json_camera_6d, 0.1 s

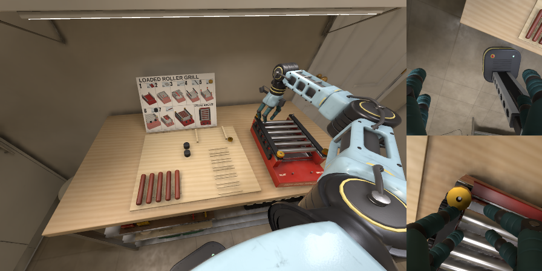R 321 -95 692, -1 70 71, 88 -33 33, 27, tips 18 -25 131, 19 19 130, -19 22 131, -19 -22 131. L -440 107 138, 0 70 72, 88 -34 33, 112, tips 19 66 131, 19 -66 131, -19 -66 131, -19 66 131. Base. Head -28 46. Camera 562, 0 -70 -72
{"right": {"position": [0.321, -0.095, 0.692], "rotation": [-0.470, -0.634, 0.615, 0.883, -0.331, 0.333], "gripper": 0.027, "thumb": [0.018, -0.025, 0.131], "index": [0.019, 0.019, 0.130], "middle": [-0.019, 0.022, 0.131], "ring": [-0.019, -0.022, 0.131]}, "left": {"position": [-0.440, 0.107, 0.138], "rotation": [-0.475, -0.630, 0.614, 0.880, -0.341, 0.331], "gripper": 0.112, "thumb": [0.019, 0.066, 0.131], "index": [0.019, -0.066, 0.131], "middle": [-0.019, -0.066, 0.131], "ring": [-0.019, 0.066, 0.131]}, "base": [0.000, 0.000, 0.000], "head": [-0.495, 0.799]}

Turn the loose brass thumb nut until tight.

{"right": {"position": [0.311, -0.112, 0.707], "rotation": [-0.468, -0.638, 0.612, 0.884, -0.334, 0.327], "gripper": 0.027, "thumb": [0.019, -0.021, 0.131], "index": [0.019, 0.021, 0.131], "middle": [-0.019, 0.022, 0.131], "ring": [-0.019, -0.022, 0.131]}, "left": {"position": [-0.440, 0.108, 0.138], "rotation": [-0.475, -0.630, 0.614, 0.880, -0.341, 0.331], "gripper": 0.112, "thumb": [0.019, 0.066, 0.131], "index": [0.019, -0.066, 0.131], "middle": [-0.019, -0.066, 0.131], "ring": [-0.019, 0.066, 0.131]}, "base": [0.000, 0.000, -0.001], "head": [-0.494, 0.799]}
